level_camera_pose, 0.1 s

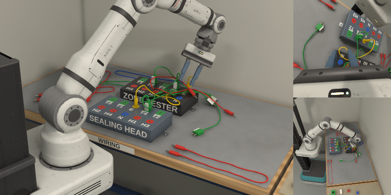R 156 659 1520, -40 86 -32, -92 -39 10, 32. Base. Camera 805, 1 43 90, 100 -2 0
R539665630460586468408461510032 B500500500

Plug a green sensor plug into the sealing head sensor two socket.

R542669625457581460410464524032
